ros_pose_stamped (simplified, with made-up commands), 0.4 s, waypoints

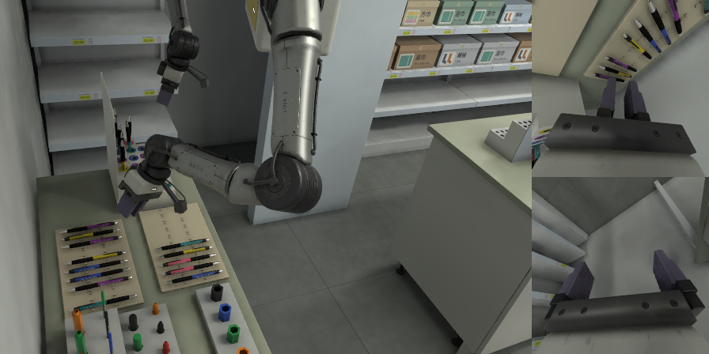R 303 -220 143, 31 -4 -95, 13 99 0, 94. L 370 305 109, 50 13 -86, 57 70 44, 17. Base. Camera 249 1186 871, -17 -79 -59, -98 12 12
right_pose: {position: {x: 0.3032, y: -0.2204, z: 0.1432}, orientation: {x: 0.067, y: 0.985, z: -0.011, w: 0.156}}
right_gripper: {position: 0.0940}
left_pose: {position: {x: 0.3702, y: 0.3051, z: 0.1090}, orientation: {x: 0.357, y: 0.895, z: 0.158, w: 0.215}}
left_gripper: {position: 0.0171}
base: {forward: 0.0000, left: 0.0000, turn_left: 0.000}

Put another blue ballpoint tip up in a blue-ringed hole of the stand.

right_pose: {position: {x: 0.3029, y: -0.2204, z: 0.1431}, orientation: {x: 0.067, y: 0.985, z: -0.011, w: 0.156}}
left_pose: {position: {x: 0.3960, y: 0.3604, z: 0.0801}, orientation: {x: 0.049, y: 0.978, z: 0.071, w: 0.191}}
